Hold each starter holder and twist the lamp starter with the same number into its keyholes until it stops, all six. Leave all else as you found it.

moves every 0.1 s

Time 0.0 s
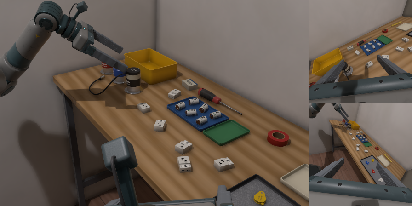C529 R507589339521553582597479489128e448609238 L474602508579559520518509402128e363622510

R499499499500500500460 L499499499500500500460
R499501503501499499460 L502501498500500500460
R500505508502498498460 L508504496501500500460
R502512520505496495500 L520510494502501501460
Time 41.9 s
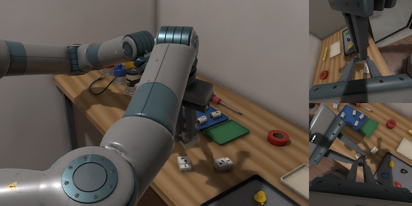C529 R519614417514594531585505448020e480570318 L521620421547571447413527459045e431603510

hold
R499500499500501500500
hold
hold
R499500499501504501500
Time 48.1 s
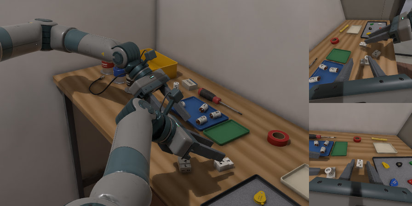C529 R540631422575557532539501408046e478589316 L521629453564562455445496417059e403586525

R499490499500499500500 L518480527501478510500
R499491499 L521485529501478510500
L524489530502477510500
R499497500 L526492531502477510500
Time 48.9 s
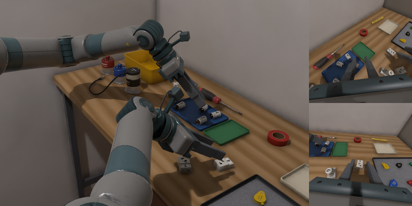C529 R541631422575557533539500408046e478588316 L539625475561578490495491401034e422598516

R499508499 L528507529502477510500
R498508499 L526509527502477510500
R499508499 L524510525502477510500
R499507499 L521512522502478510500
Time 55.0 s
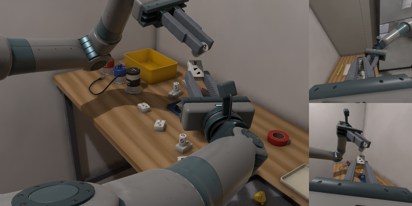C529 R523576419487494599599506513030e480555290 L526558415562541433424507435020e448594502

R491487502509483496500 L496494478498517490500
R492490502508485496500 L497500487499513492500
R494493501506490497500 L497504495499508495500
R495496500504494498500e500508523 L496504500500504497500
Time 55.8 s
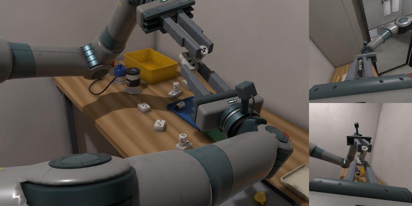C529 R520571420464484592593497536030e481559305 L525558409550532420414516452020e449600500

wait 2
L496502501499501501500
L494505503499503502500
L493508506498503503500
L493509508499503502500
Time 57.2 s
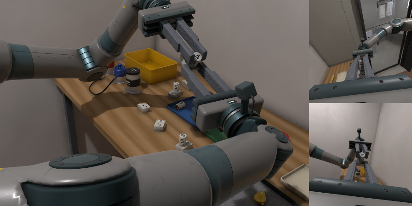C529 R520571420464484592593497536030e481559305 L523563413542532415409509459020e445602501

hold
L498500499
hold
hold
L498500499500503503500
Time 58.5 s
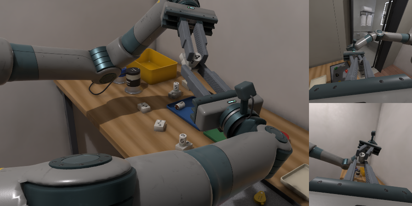C529 R520572420464484592593497536030e481559305 L522563413505530405403479489020e457600492

L496499499495517516500
L496499499495517516500
L497499498495516515500
L497500498496515513500
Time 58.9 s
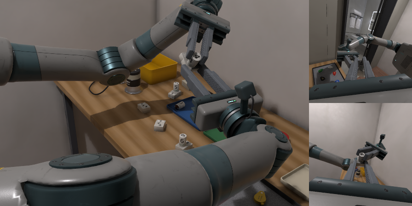C529 R520571420464484592593497536030e481559305 L522563413479521405409460512020e465597484

L497500498497513512500
L497499498498510509500
L497498498498508507500
L497497497e507492494
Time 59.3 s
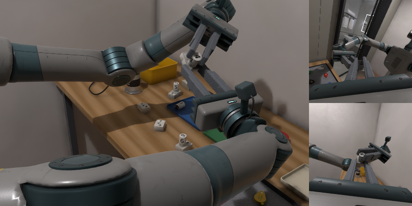C529 R520571420465484592593497536030e481559304 L522563413466516407415452523020e470595478

L498497496e503492499
L498497497e502493501
L498497497500501501500e502496498
hold
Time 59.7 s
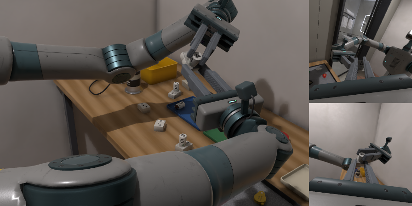C529 R520571420465483592593497536030e481559304 L522563413465515407416451523020e470593479

hold
hold
hold
L497498498500500501510
hold
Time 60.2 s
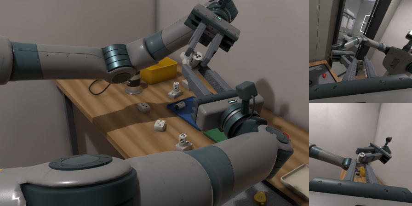C529 R520571420464483592593497536030e481559304 L522562412465515407416451524030e470593479

hold
hold
L500497499
L501495500
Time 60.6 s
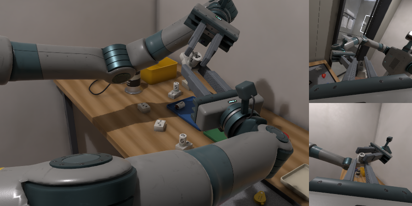C529 R520571420464484592593497536030e481559305 L522562412465515407416450524030e470593479

R498500499499501500500 L505490502
R497502499498502500500 L508485504501499500500
R495506499495505498500 L511483507502495501504
R493511499491509497500 L511484509505490502500
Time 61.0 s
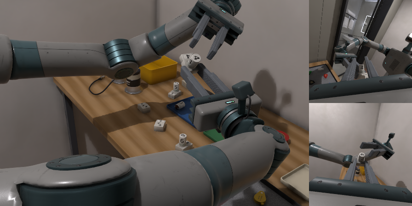C529 R520573420467487594594497533030e481558303 L525558414467516407416449521034e472589478

R492516500488512495500 L510491511507485504500
R494520500485514495500 L507497513509482504500
R497524501484515494500 L506504514510480505500
R501527501483516494500 L505509516510480505500
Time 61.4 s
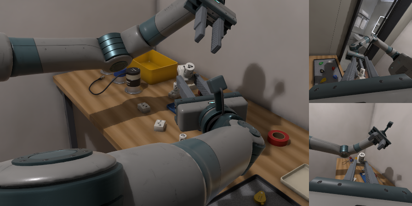C529 R518580421483504598598496517030e480549293 L528557419486525404417444498034e467587486

R504530501483517495500 L505513517510479506500
R507532501484518496500 L504517518510479506500
R510535502484518497500 L503519520511479505500
R512536502486519498500 L503522522511479505500
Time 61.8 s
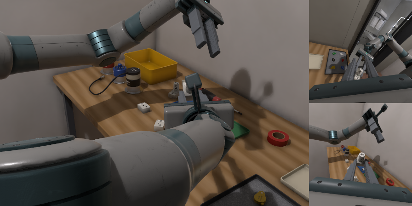C529 R521590422501521598600493500030e478543289 L530563424505534406424441474034e457587497

R514537503487520499500 L503523523511480505500
R515538502488521500500 L503526524510480505500
R516538502490522501500 L503528525510480505500
R517538501491522502500e507555502 L502530526510479505500
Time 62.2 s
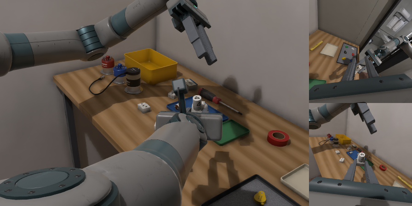C529 R526603423524535591597491478030e479550288 L531572433524546415436441450034e446586507

R516538502493523503500e506561505 L502531527511479506500
R517535501494523504500e503558512 L502532527511479506500
R516534501496523504500e501557517 L501534528511479506500
R517533500497524505500 L501535528511479505500
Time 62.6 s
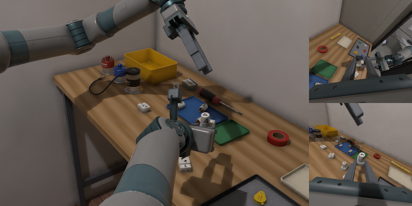C529 R532616424544543579589493454030e481569290 L532583442540559429455445429034e435584514

R516532500498524505500 L501535528511479505500
R515531501498524505500 L501536528511480505500
R515530500498524505500e496533535 L501535528510480505500
R514529500498523505500 L501536527510480505500
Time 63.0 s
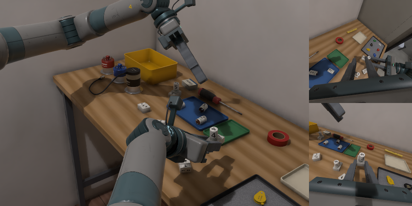C529 R538628424563549561571497429030e480584299 L533597453552570451480454414034e427582518

R513528500499524505500 L501535526510479505500
R511528499499523505500 L501536525511479506500
R510527499499522505500 L501534525511479506500
R509527498499520504500 L501533524511479506500
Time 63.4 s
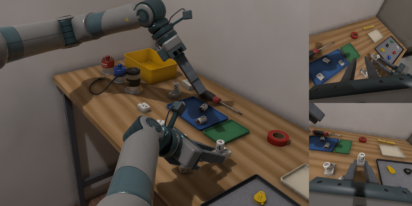C529 R542637424572554544553500415030e477592311 L534608461556578470502463407034e425581519

R506523498499516503500e492513531 L500532523511479505500
R503517498499510502500 L500531521511479505500
R501511499499505501500 L500530519511479505500
R500507499 L500528516511479505500
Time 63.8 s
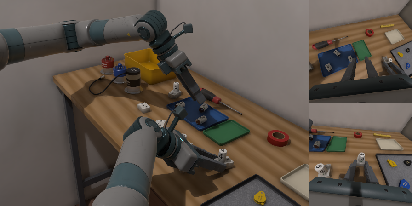C529 R544644424576557532539500408030e475596319 L535621470554584497530477407034e428584517

R500504499 L500526515511479506500
R499501499 L499525514511479506500
L499523513511480506500
L499522510511480505500
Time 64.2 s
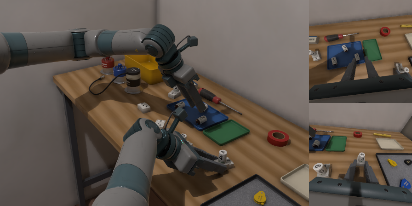C529 R544645424576556532539500408030e475597320 L535630475547586520553491415034e436589512

L499518507510483504500
L499513504508486503500
R499500499500500500514 L499508503505491502500
L499503501
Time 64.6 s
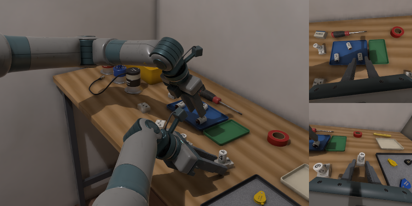C529 R544645424576556532539500408044e475597320 L535635476540586533565500424034e443594506

L499500501501498501500
hold
hold
L499499498
hold
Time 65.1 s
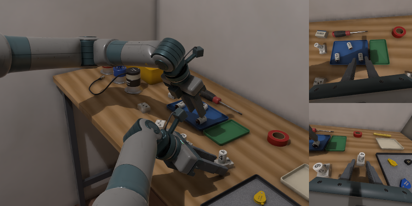C529 R544645424576556532539500408044e475597320 L535635477538586534566500425034e444594506

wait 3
L499499500
hold
hold
L500503500
L501507501
L503514503500499499500
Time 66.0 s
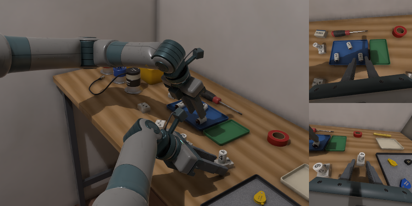C529 R544645424576556532539500408044e475597320 L535636477539586534566500425034e444594506

L504518504
L504519504
L503517503
L502513502
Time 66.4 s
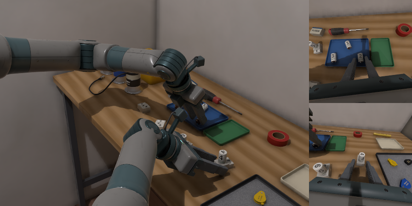C529 R544645424576557532539500408044e475597320 L537643478539586534567500425034e443597505

L501508500
L500504500
hold
hold
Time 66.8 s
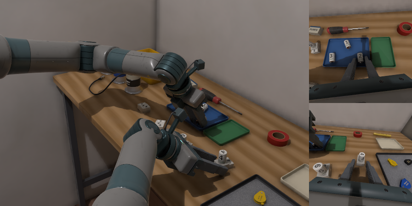C529 R544645424576557532539500408044e475597320 L537645479539585534566500425034e443598505

L499498500500500500467
hold
hold
hold
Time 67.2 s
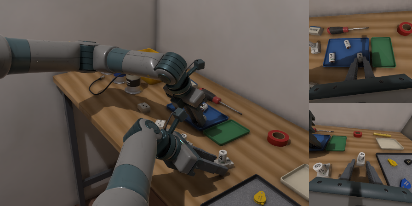C529 R544645424576557532539500408044e475597320 L537645479539586534566500425020e442598505

hold
hold
hold
R497495499 L498494498500502499500
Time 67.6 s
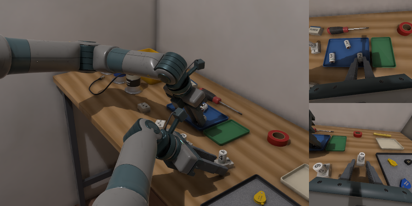C529 R544645424576557532539500408044e475597320 L537645479539586534566500425020e442598505

R496489498500500501500 L497489496501505497500
R492478497501499502500 L495480493501511495500
R489468495502498505500 L492475490500516493500
R487462495504497509500 L490473488500520492500
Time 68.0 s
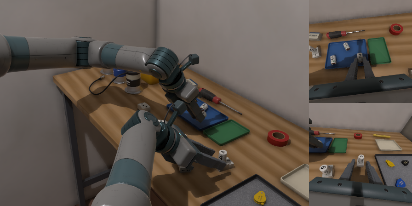C529 R542640423574558533540502408044e476594317 L536640477546583531559498419020e439595509

R486461495505496513500 L488474485500522492500
R486465496507496515500e508474483 L488477483500523491500
R484469496507495517490e506479482 L487478481500523491500
R484471497507495517500e505480484 L485480479500523491500
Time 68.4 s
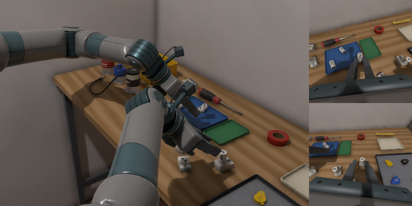C529 R537627422561568542543517411034e479586311 L532632471562577515532493406020e428589516

R482472498507494518500e503487486 L484480477500523491500
R482474498507494518500e503487489 L483482476500523491500
R482476497507494518500 L483483475500523491500
R481477498508494518500 L482484474500524491500
